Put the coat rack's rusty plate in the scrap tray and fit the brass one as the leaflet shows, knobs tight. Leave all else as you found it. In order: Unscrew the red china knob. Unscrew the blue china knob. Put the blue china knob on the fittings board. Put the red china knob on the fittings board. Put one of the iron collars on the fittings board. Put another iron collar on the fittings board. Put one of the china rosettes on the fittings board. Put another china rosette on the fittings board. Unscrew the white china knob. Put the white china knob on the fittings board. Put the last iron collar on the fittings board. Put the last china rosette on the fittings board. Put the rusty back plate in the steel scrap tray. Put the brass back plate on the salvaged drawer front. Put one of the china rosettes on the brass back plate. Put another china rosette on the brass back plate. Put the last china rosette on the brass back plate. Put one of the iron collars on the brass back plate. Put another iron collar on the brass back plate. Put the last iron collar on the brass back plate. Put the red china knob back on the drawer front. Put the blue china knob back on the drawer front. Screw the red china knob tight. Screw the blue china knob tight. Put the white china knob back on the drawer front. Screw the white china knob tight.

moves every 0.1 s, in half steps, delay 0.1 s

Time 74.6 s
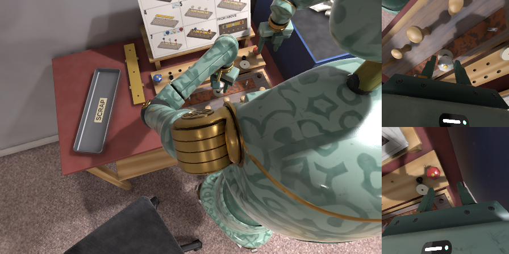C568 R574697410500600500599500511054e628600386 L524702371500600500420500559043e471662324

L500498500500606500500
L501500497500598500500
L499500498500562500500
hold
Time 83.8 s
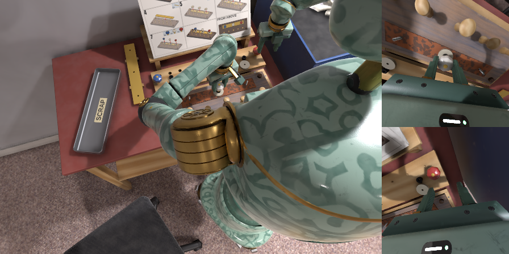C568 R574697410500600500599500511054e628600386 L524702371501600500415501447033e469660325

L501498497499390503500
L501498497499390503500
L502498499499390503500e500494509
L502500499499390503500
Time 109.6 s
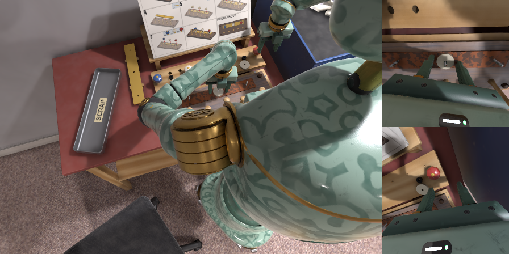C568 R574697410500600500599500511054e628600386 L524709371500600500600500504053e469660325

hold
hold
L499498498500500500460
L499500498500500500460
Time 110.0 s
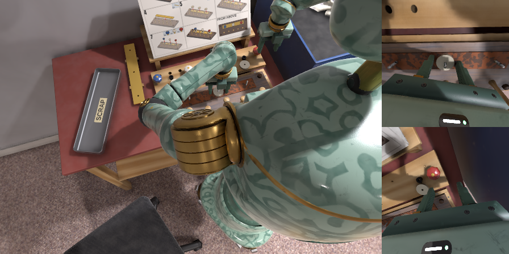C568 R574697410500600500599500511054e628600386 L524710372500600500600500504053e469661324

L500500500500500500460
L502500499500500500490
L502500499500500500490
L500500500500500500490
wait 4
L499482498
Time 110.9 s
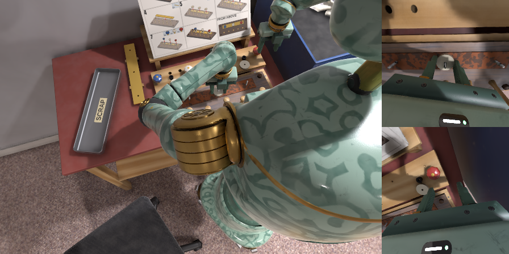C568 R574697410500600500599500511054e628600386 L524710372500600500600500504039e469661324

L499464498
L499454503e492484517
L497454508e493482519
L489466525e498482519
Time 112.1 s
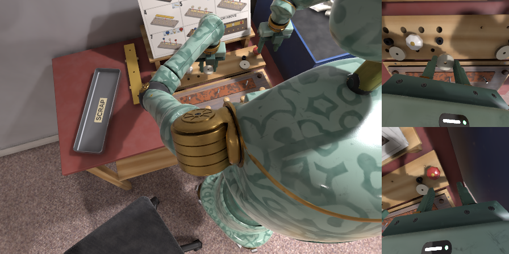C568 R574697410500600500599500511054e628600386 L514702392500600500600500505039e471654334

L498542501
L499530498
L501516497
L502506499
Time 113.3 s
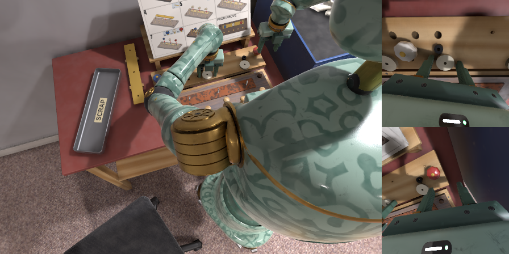C568 R574697410500600500599500511054e628600386 L514711393500600500600500505054e474657332

L500456500e494490505
L501448497
L502456495500506500500
L503474492500514500500
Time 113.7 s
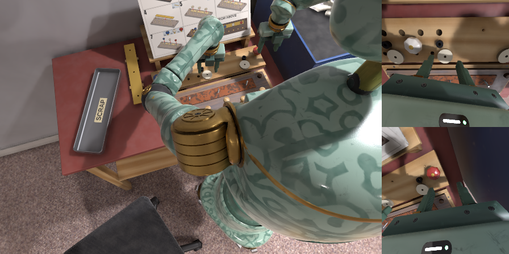C568 R574697410500600500599500511054e628600386 L514702392500600501600500504054e472655333

L507488486498526501500
L511492477498544501500
L517496466499562498500
L521500455499578498500
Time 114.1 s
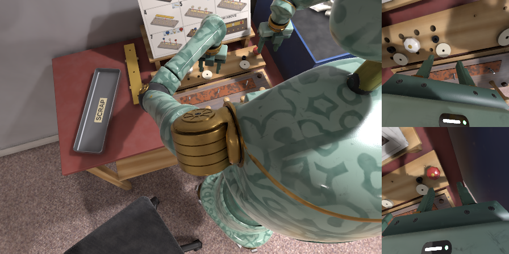C568 R574697410500600500599500511054e628600386 L516699389500600500598500478054e471654333

L522500448498590501503e495516480
L524500447498594501500e498518481
L524500452500586500500e497514484
L520500458500574500500e499510487
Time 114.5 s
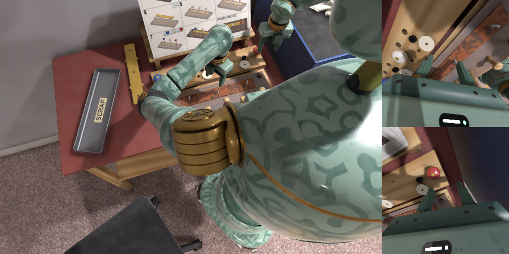C568 R574697410500600500599500511054e628600386 L521699378500600500564500423057e469657329

L515502467497558499500e499508489
L510504478497540499500e501506493
L506510489500522500500e505508491
L502520495500508500500e508514488
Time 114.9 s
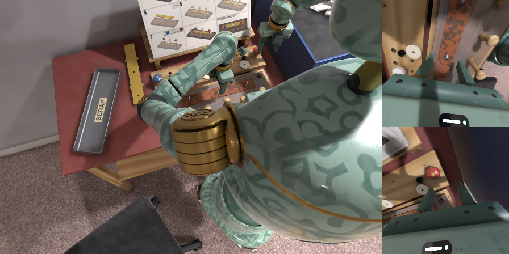C568 R574697410500600500599500511054e628600386 L524700372500600500529500404057e469659327

L501520497
L501510497
hold
L500500500
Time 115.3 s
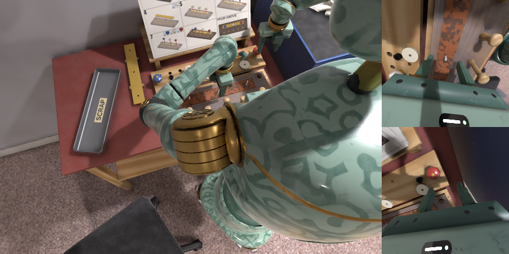C568 R574697410500600500599500511054e628600386 L524703371501600500528500404057e470661325

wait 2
L499502498
L499506498
L499508498
L502510499
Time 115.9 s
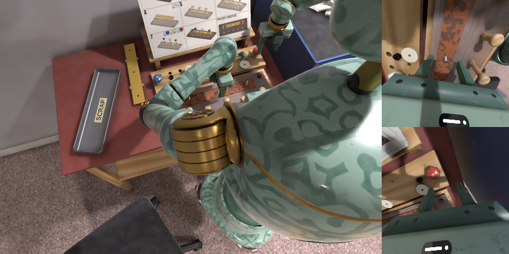C568 R574697410500600500599500511054e628600386 L524704371501600500528500404057e470661324

L502510499
L500510500
L499510498
L501512497
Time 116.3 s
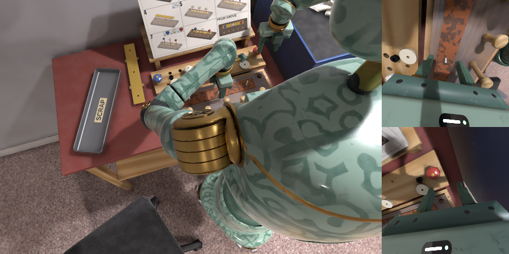C568 R574697410500600500599500511054e628600386 L524707371501600500528500404057e471662323

L500510500
L500510500
L500510500
L502510499
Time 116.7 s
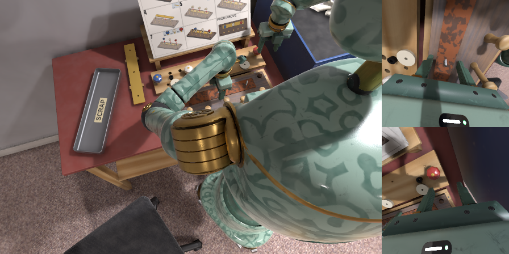C568 R574697410500600500599500511054e628600386 L524709371501600500528500404057e471663322

L501510497
L499510498
L500508500
L499498498
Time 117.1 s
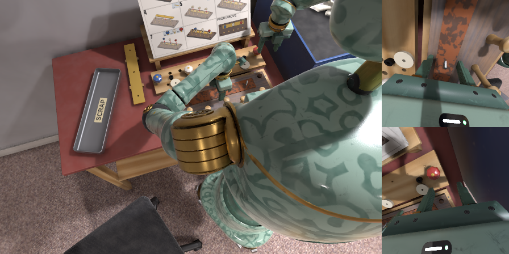C568 R574697410500600500599500511054e628600386 L524711371501600500528500404057e472664321

hold
hold
L502500499
hold
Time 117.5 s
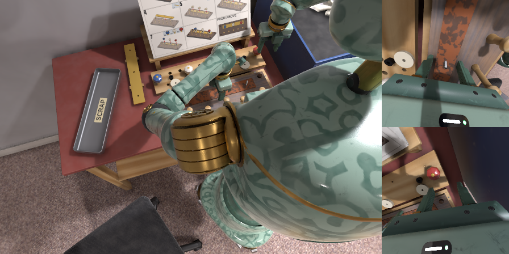C568 R574697410500600500599500511054e628600386 L524711371501600500528500404057e472664322

hold
L500500500500500500460
L500500500500500500460
L499500498500500500460
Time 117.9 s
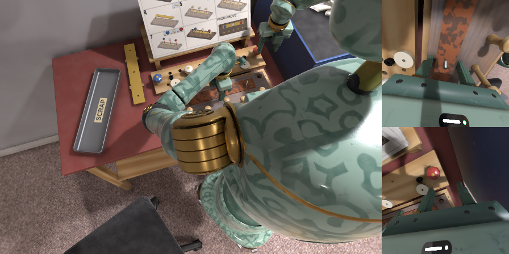C568 R574697410500600500599500511054e628600386 L524711371501600500528500404057e472664322

L500500500500500500490
L500498500500500500490
L500498500500500500490
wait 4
L500494500
L500486500
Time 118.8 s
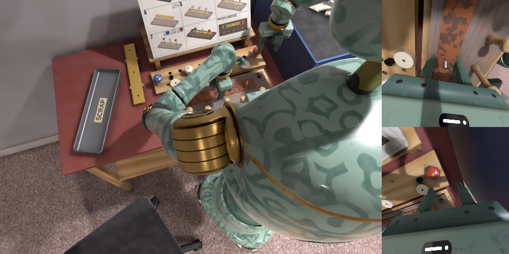C568 R574697410500600500599500511054e628600386 L524711371501600500528500404046e472664322

L500478500
L499472498
L499466498
L502462499
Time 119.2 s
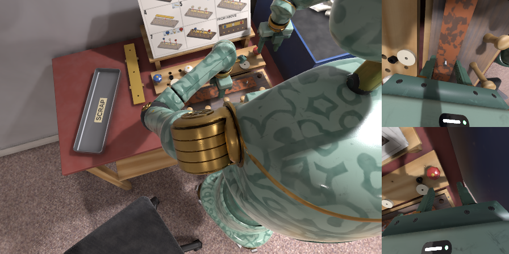C568 R574697410500600500599500511054e628600386 L524707371500600500528500404046e471663323

L500458500
L498452501
L492452497498498501500
L482460495
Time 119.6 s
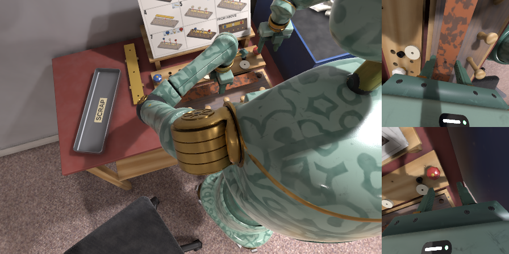C568 R574697410500600500599500511054e628600386 L524699371500600500528500404046e468658327

L459474492e468486488
L436486485500498500500
L416496479500490500500
L404498478501482502500
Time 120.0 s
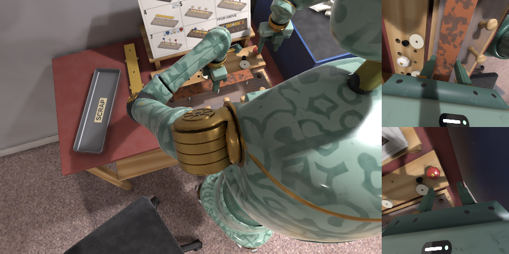C568 R574697410500600500599500511054e628600386 L516693370500600500529499404046e461654325

L400498478501476502500e440484437
L398496479498470501500e444482435
L400496478498468501500
L400496478501468502500
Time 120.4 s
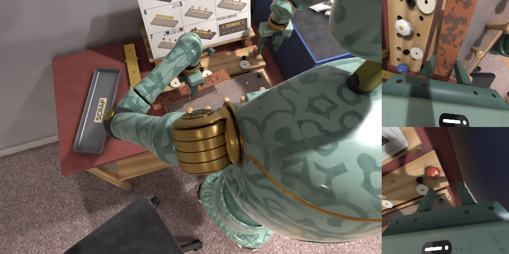C568 R574697410500600500599500511054e628600386 L494693365500600500546500411046e447651311

L400496478501468502500
L398498479499466503500
L398498479499466503500e467466443
L399496481500468500500e472466444
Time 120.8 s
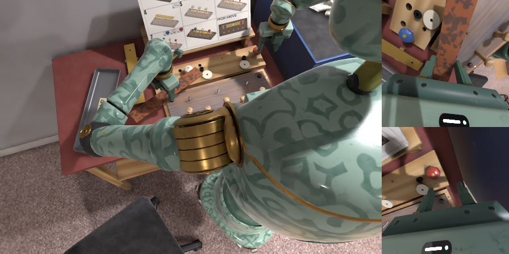C568 R574697410500600500599500511054e628600386 L472693360500600500566500425046e437643297

L398496483500468500500
L397496486499466503500
L396496488499466503500
L397494492501466502500
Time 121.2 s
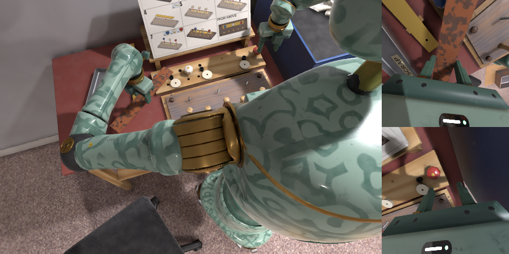C568 R574697410500600500599500511054e628600386 L450694357500600499583499444046e432636287

L398496494501466502500
L396496495501466502500
L397494497501466502500
L402494497499468503500
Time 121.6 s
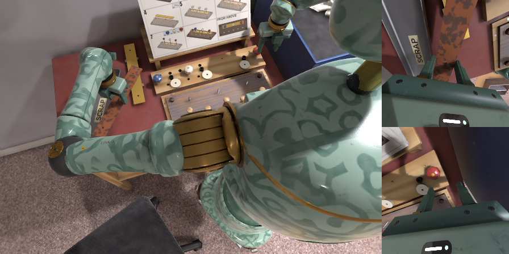C568 R574697410500600500599500511054e628600386 L428694355500600500594500467046e430630284

L415498497499472503500
L435504497501478502500
L460514499501486502500
L480526500500494500500e509524511
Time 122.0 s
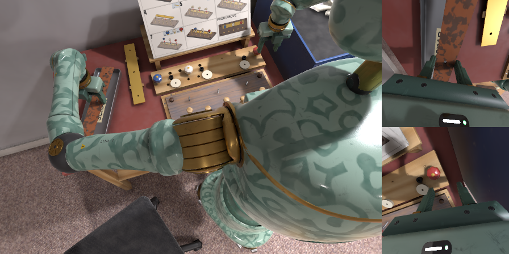C568 R574697410500600500599500511054e628600386 L409694355500600500599500487046e430631286

L494534501
L502534499
L504520498
hold
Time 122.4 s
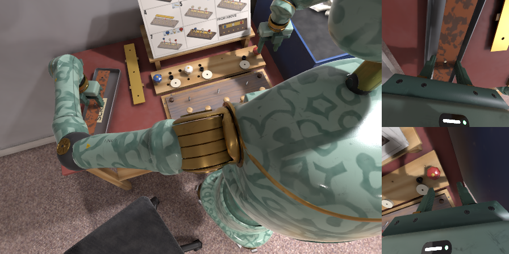C568 R574697410500600500599500511054e628600386 L406701355500600500600500490046e432635288

hold
hold
hold
L500500500
L497504499500498500500
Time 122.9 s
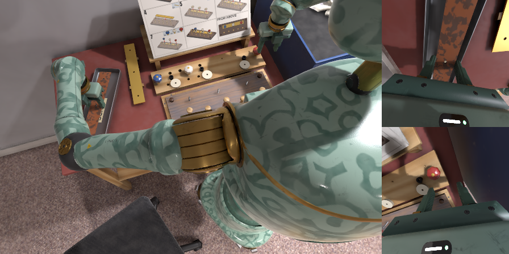C568 R574697410500600500599500511054e628600386 L406702355500600499600500490046e432636288

L497508499
L497508499
L498506501
L498506501500498500500
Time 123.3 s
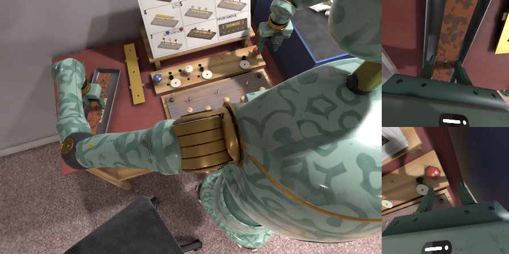C568 R574697410500600500599500511054e628600386 L406705355500600499600500491046e433637289

L497506499
L499506498
L500508500
L502508499
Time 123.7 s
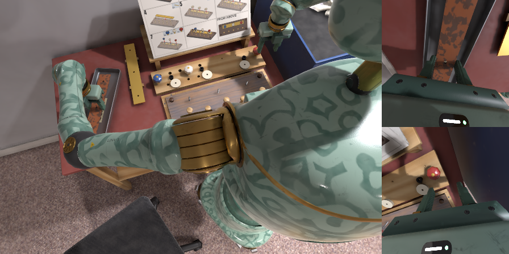C568 R574697410500600500599500511054e628600386 L405707355500600499600500492046e433638290

L502508499
L501506497
L499506498
L500506500
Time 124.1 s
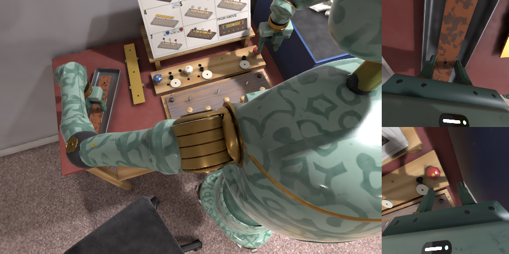C568 R574697410500600500599500511054e628600386 L405710355500600499600500492046e434639290

L502508499
L502508499
L502508499
L500506500
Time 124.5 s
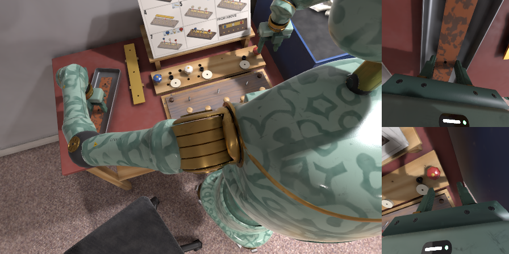C568 R574697410500600500599500511054e628600386 L405712355500600499600499492046e435641291

L500506500
L502506499
L502506499
L501508497
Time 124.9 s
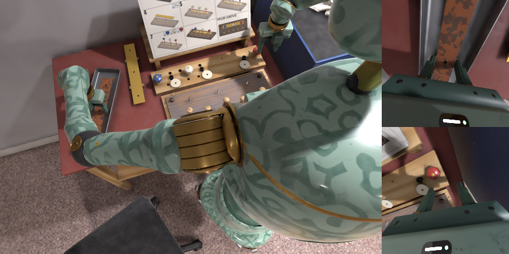C568 R574697410500600500599500511054e628600386 L405715355500600499600500492046e435642292

L499508498
L501508497
L502496499
hold
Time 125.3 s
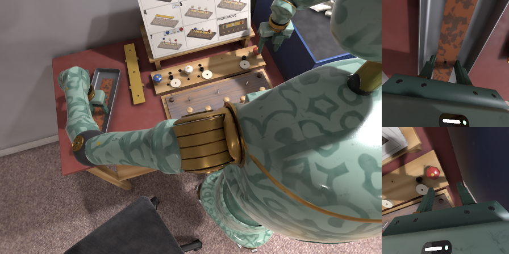C568 R574697410500600500599500511054e628600386 L405715355500600500600500492046e436642292

L499496498
hold
hold
hold
L500498500500500500511
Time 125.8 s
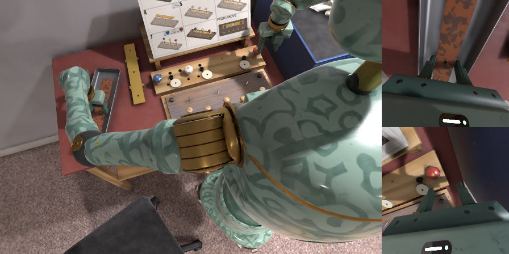C568 R574697410500600500599500511054e628600386 L405715355500600499600500492046e436642292

hold
hold
hold
L501490497
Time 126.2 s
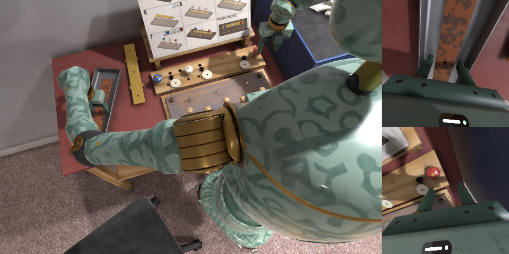C568 R574697410500600500599500511054e628600386 L405715355500600499600500492057e436642292

L501472497
L502454499
L501444502
L509450509500498500500
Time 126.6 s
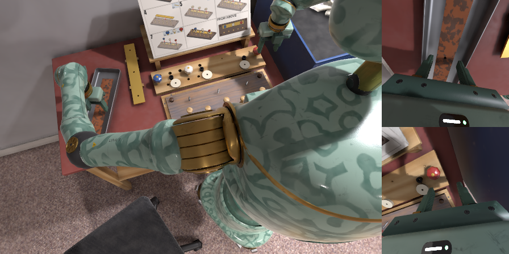C568 R574697410500600500599500511054e628600386 L405708355500600499600500492057e434640290

L520468524500494500500
L533486542500492500500
L547496560500488500500
L559500572500484500503
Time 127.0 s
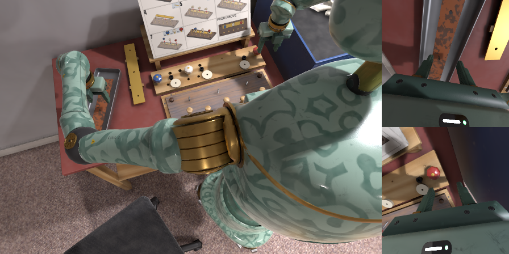C568 R574697410500600500599500511054e628600386 L409703360500600500600500495057e433638293

L565500578500482500500
L563500579500482500504
L564500581501484502500
L563500579501484502500
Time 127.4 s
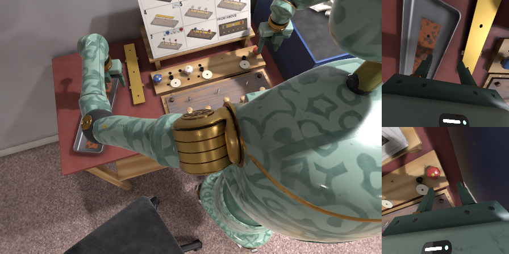C568 R574697410500600500599500511054e628600386 L424703379500600499600500510061e439642307

L561498575503484501500
L554498565502486499500
L540498548500490500500
L524498529501494502500
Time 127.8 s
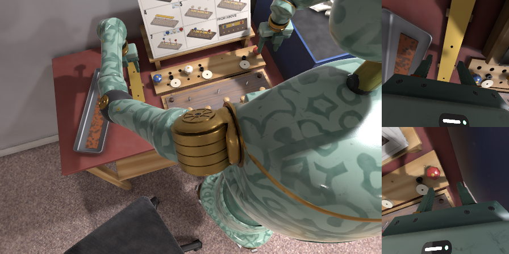C568 R574697410500600500599500511054e628600386 L436703394500600500598500521061e448644322

L512500512
L503500501
hold
hold
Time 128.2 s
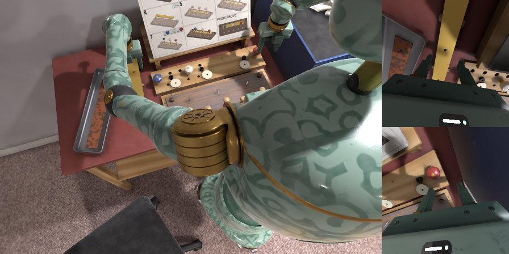C568 R574697410500600500599500511054e628600386 L438703396499600500597501522061e451643325

hold
L496508506
L492520512500498500500
L493530514
L494534511
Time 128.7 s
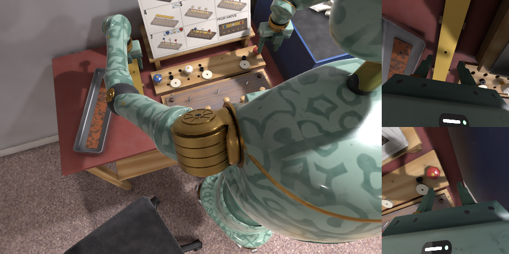C568 R574697410500600500599500511054e628600386 L437705398500600500597500523061e453643327

L498530505
L501524502
L500518500
L500510500
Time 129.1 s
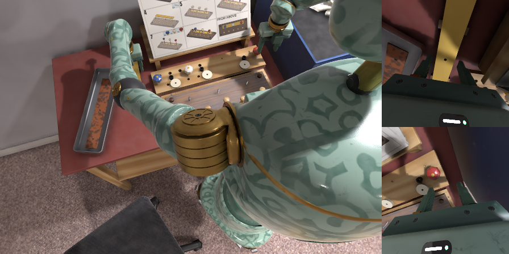C568 R574697410500600500599500511054e628600386 L436712399500600500597501523061e456643331

hold
hold
L500500500500500500460
L500500500500500500460
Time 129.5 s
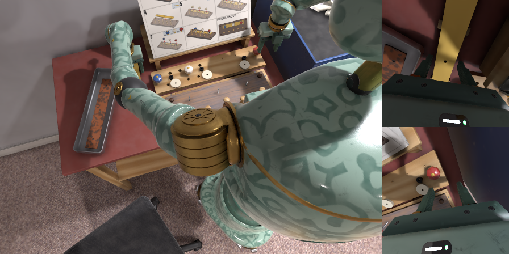C568 R574697410500600500599500511054e628600386 L436713400499600500597501523061e457644332

L500498500500500500460
L499498498502500499490
L501498497502500499490
L502498499500500500490
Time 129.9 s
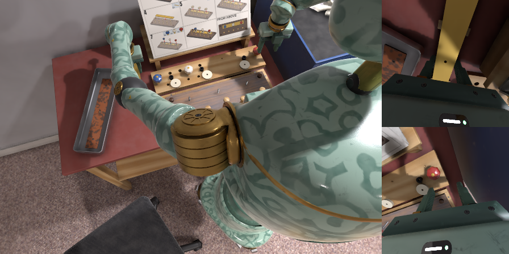C568 R574697410500600500599500511054e628600386 L436713400500600500597500523046e457644331

hold
L500498500
hold
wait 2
L502478499
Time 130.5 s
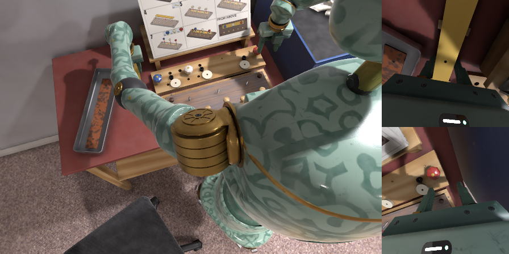C568 R574697410500600500599500511054e628600386 L436713400500600500597500523046e457644331

L502456499
L500428500
L500404500
L500394500
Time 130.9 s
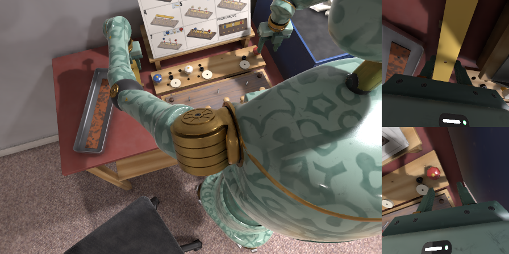C568 R574697410500600500599500511054e628600386 L436706400500600500597500523046e454643329

L501398497
L505416487
L509436476500502500500
L516462453500506500500
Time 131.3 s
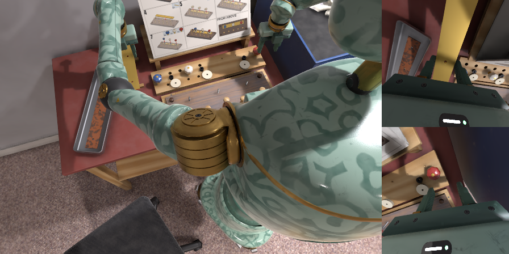C568 R574697410500600500599500511054e628600386 L437686399499600500597501523046e448638327

L526480431499508498500
L532492411499508498500
L536496400499510498500
L542496399497510499500
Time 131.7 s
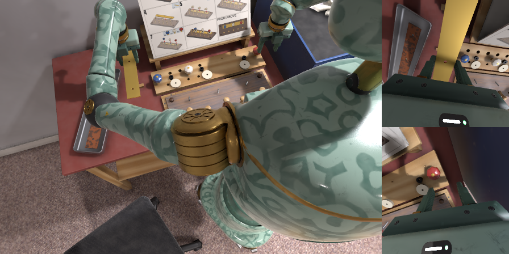C568 R574697410500600500599500511054e628600386 L442681385499600501598501518046e440638313

L545496407497510499500
L550496422497510499500
L553496438499512498500
L550496460499518498500
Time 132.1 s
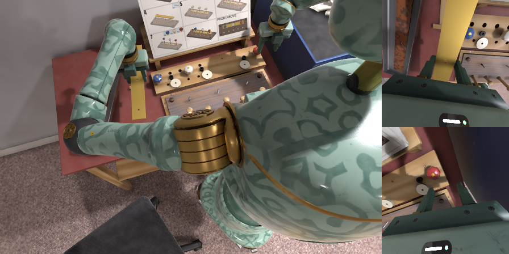C568 R574697410500600500599500511054e628600386 L451681366499600501599501511046e433635296

L546498475497528499500
L546498485497534499500
L549496491500536500500e509518511
L550496495500536500500
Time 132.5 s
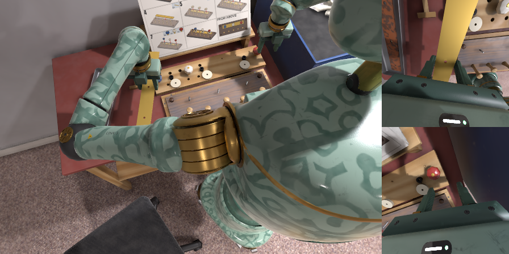C568 R574697410500600500599500511054e628600386 L461681360500600500600500491046e432635294

L553496500500536500500
L556496507500536500500
L560496510501536497500
L560496512501536497500
